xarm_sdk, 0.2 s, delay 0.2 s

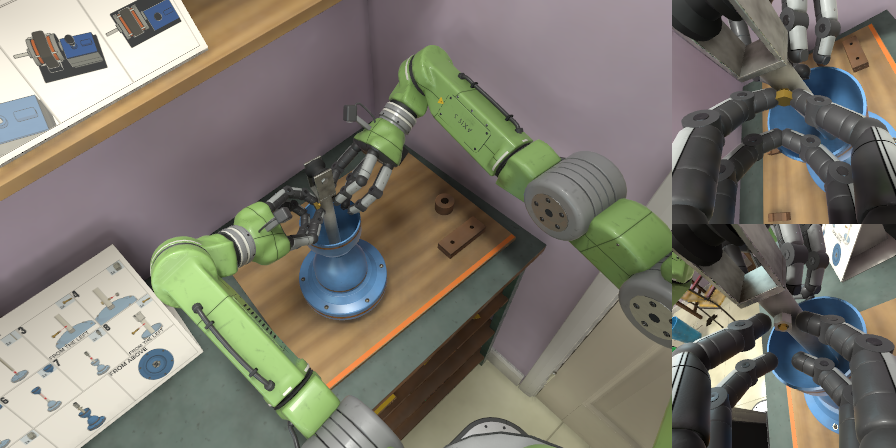R 547 -24 1158, -11 89 -44, 88 -12 -46, 18, tips 18 -17 146, 18 17 147, -18 14 146, -18 -13 146. L 569 34 1158, 18 -86 -48, -84 12 -52, 6, tips 19 11 146, 18 -11 146, -18 -6 145, -18 3 145. Base. Camera 130 231 1786, 50 -28 -82, -63 -77 -12
right.set_servo_cartesian([547.1, -23.6, 1157.8, -133.7, -50.1, 43.2])
right.set_gripper_position(121)
right.move_thumb(18.0, -16.8, 146.0)
right.move_index(18.4, 17.1, 147.0)
right.move_middle(-18.4, 13.9, 145.6)
right.move_ring(-18.4, -13.2, 145.6)
left.set_servo_cartesian([568.6, 33.7, 1157.6, -132.8, -44.8, -135.3])
left.set_gripper_position(41)
left.move_thumb(18.6, 10.7, 145.6)
left.move_index(18.4, -11.3, 145.8)
left.move_middle(-18.4, -5.9, 144.5)
left.move_ring(-18.4, 3.2, 144.9)
base.move(0.0, 0.0, 0.0)

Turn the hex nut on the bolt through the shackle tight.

right.set_servo_cartesian([552.0, -24.5, 1156.0, -171.4, -59.9, 74.6])
right.set_gripper_position(148)
right.move_thumb(18.0, -18.2, 146.6)
right.move_index(18.4, 19.3, 146.9)
right.move_middle(-18.4, 18.6, 146.3)
right.move_ring(-18.4, -18.9, 146.5)
left.set_servo_cartesian([563.6, 34.1, 1155.7, -159.9, -54.1, -114.4])
left.set_gripper_position(0)
left.move_thumb(17.8, -16.4, 129.6)
left.move_index(17.4, 29.5, 115.9)
left.move_middle(-18.4, 30.2, 117.7)
left.move_ring(-18.4, -33.8, 115.9)
base.move(0.1, 0.0, 0.0)
